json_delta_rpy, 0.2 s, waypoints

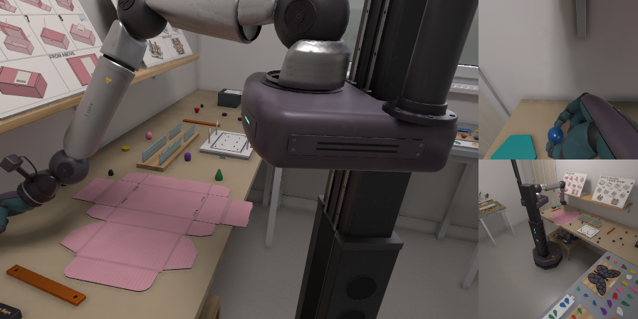R 667 6 828, 29 65 -71, 91 -41 0, 12, tips 15 27 124, 15 66 125, 6 44 67, -10 41 60, -22 40 54. Base. Camera 218 557 1294, -10 -90 -42, -99 8 7

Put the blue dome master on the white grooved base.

{"arm": {"position": {"x": -82.2, "y": 31.1, "z": 62.1}, "rotation": {"roll": 0.1, "pitch": -0.4, "yaw": 7.6}, "grip": 0.00, "thumb": {"thumb_x": 0.8, "thumb_y": 8.9, "thumb_z": -2.1}, "index": {"index_x": 0.9, "index_y": -7.3, "index_z": -2.1}, "middle": {"middle_x": 0.0, "middle_y": 1.0, "middle_z": -2.0}, "ring": {"ring_x": 0.0, "ring_y": 1.0, "ring_z": -2.0}, "little": {"little_x": -0.1, "little_y": 1.1, "little_z": -2.2}}}
